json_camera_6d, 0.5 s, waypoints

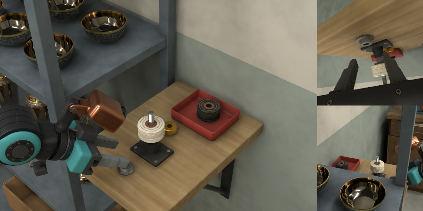R -86 98 906, 74 21 64, -44 -58 69, 49. Camera 708, -1 -77 -64
{"arm": {"position": [-0.086, 0.098, 0.906], "rotation": [-0.513, 0.791, 0.333, -0.439, -0.575, 0.690], "gripper": 0.049}}

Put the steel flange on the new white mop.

{"arm": {"position": [-0.079, 0.107, 0.914], "rotation": [-0.508, 0.794, 0.335, -0.437, -0.572, 0.694], "gripper": 0.044}}
